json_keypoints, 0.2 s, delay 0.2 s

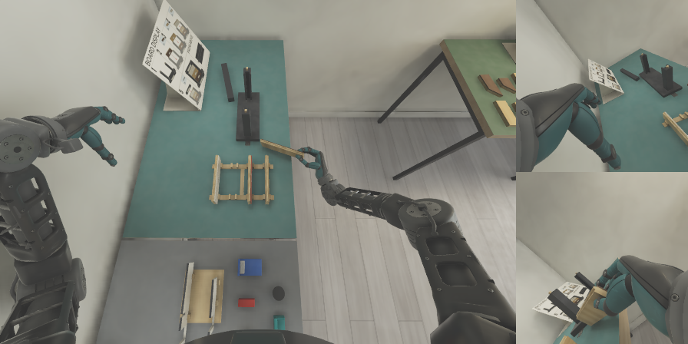R 588 -177 64, 39 92 2, 91 -39 16, 8, tips 15 33 124, 26 55 125, 4 56 125, -13 56 120. L 471 358 370, 6 -5 -100, -99 -9 -5, 96, tips 15 12 123, 21 -106 124, 4 -106 125, -13 -107 122. Base. Camera 217 0 789, 37 0 -93, 0 -100 0
{"right": {"points": [540.6, -287.3, 61.8, 574.9, -171.5, 62.2, 600.3, -182.4, 66.8], "thumb": [15.3, 32.6, 123.8], "index": [25.6, 55.1, 124.8], "middle": [3.6, 56.1, 125.0], "ring": [-12.6, 55.7, 120.3]}, "left": {"points": [464.4, 363.5, 489.2, 413.7, 352.3, 366.4, 529.0, 363.0, 372.6], "thumb": [15.0, 12.0, 123.1], "index": [21.1, -105.7, 124.2], "middle": [4.0, -106.2, 125.3], "ring": [-12.6, -106.9, 121.5]}, "base": [0.0, 0.0, 0.000]}

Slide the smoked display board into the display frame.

{"right": {"points": [542.1, -288.6, 31.3, 578.0, -173.7, 35.8, 596.0, -181.3, 39.9], "thumb": [18.7, 64.3, 109.5], "index": [19.5, 38.7, 116.9], "middle": [4.4, 49.7, 121.5], "ring": [-11.7, 50.1, 117.6]}, "left": {"points": [464.3, 363.6, 489.2, 413.7, 352.3, 366.5, 529.0, 363.0, 372.7]}}
